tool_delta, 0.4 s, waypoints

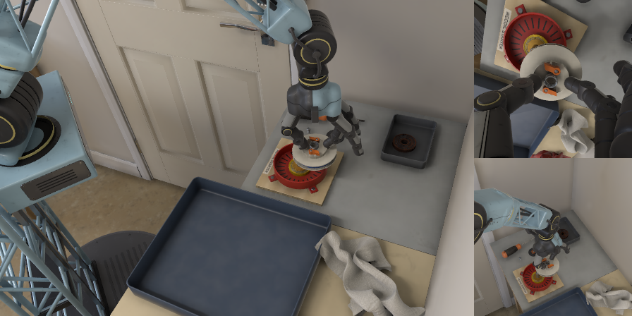R 69 795 744, 1 100 -1, 100 -1 -8, 33, tips 0 -29 176, 30 94 176, 0 27 179, -30 95 176. Base. Camera 936, -11 74 66, 99 14 0

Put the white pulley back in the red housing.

R526465524501500500485t500510497i500500500m500484495r500500500 B500500500
